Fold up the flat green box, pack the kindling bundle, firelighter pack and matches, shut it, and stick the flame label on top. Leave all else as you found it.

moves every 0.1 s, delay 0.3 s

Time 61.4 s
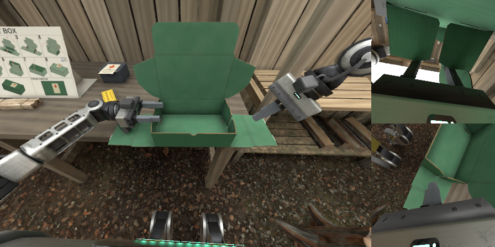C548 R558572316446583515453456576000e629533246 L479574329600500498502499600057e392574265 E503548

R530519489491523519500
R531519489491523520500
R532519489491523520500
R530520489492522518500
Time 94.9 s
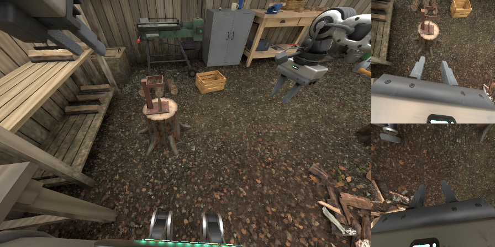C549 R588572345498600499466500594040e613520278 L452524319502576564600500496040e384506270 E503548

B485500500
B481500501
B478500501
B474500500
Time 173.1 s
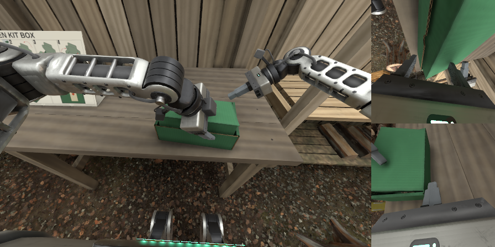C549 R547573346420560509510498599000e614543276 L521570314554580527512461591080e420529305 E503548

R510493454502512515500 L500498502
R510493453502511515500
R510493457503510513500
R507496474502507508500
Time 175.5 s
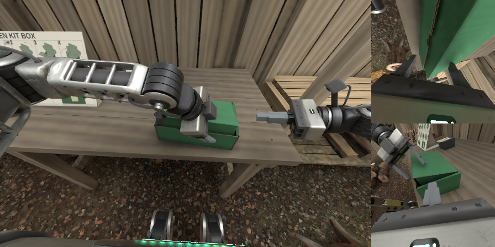C548 R554568317412531535537500593000e631533233 L521574311555578528512460591082e419532305 E503548

hold
R503504522500494500500 L504501501502500501490
R506508543500489500500e492532548 L508494503508500501476e511491505
R507511551499488500500e485531558 L510491502511500500500
R506510549500488500500 L508491497513500498486
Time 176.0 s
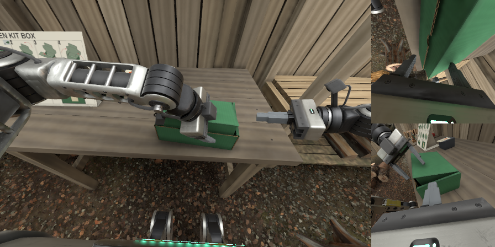C548 R554569318411531534536500593000e630536238 L521574312555578529511458590078e420531305 E503548

R504510545500488500500 L506492495514500498500
R503510543500489499500 L506494495513500498500
R490510534500490499500 L505496495510500498500
R469512522500490500500
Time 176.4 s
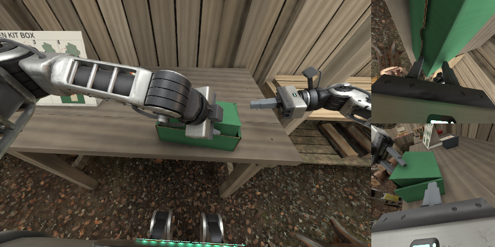C549 R557573342406531514515500599000e621548263 L525569311556569545511440579044e425529306 E503548

R459512513501491500500
R462510508501492500500
R471507502500495500500
R480505497500497500500
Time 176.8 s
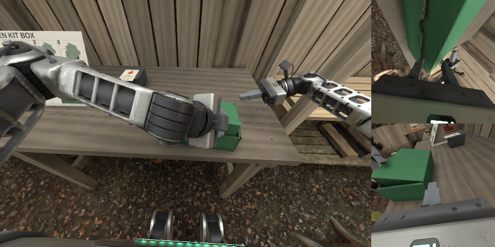C549 R549577352405531500500501600000e606552282 L527568310558564551510433573044e427530307 E503548

R488503494
R494501493 L500500500500500500494
R498500494 L500501502
R499500497 L501503506
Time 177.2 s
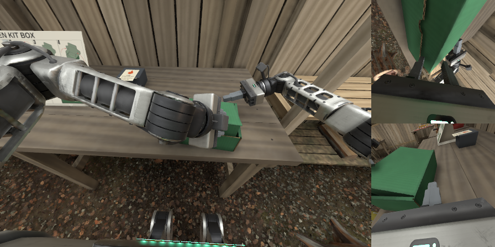C549 R536580352405531493493500600000e601554285 L527568310558564551510433574044e427530307 E503548

L501503508
L501502509
L501499507499500501500
L500496506497500501500
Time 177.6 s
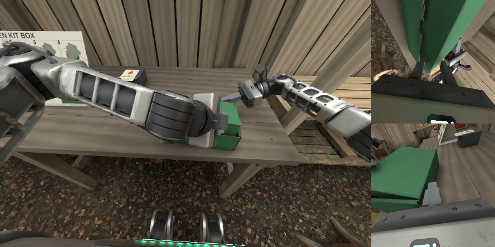C549 R536580350405531493493500600000e603555284 L527569311558564551510433574038e427530307 E503548

L500494505496500501500
L500492506495499501500
L501492506494499501500
L501492506494499501500
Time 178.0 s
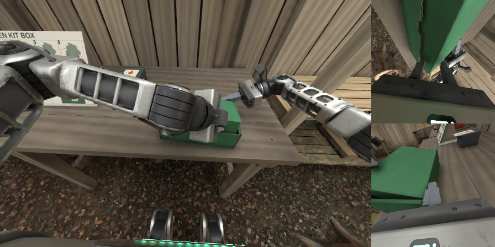C549 R536580351405531494494500600000e603555284 L527568313557567547511437577039e426529307 E503548

L500494505496500500500
L500497504
hold
hold
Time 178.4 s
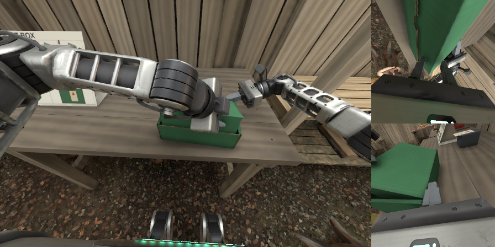C549 R536580351405531494494500600000e603555284 L527565314556572541511444582039e426526306 E503548

hold
L500495506496499501500
L501489508491499502500e502487499
Re500497502 L501485510489499502500
L501485510488499502500
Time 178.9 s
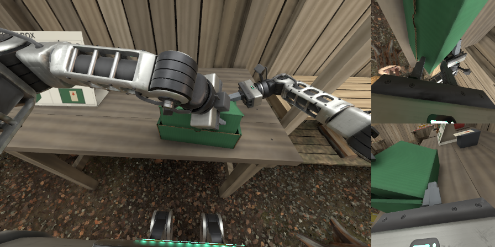C549 R536580351405531494494500600000e603555284 L527563315556573538512447584039e425525306 E503548

L501485510488500502500
L501485509488500502509
L500484508489500501500
L499483508491500501520
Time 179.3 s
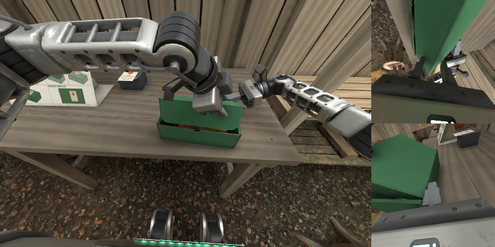C549 R536580351405531494494500600000e603554284 L528558318554580526512462592039e427521306 E503548

L500481510493499501500
R500500499 L500478511494500501503
L492473501496500501500
L483469488499500500500
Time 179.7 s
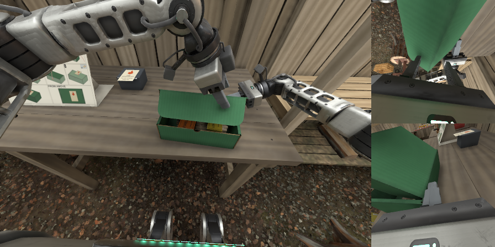C549 R536580350405531494494500600000e603554284 L528550321552584512513478597060e429518306 E503548

L478468483
L478470482501500500497
L479471481502500500500
L480474481503500500500
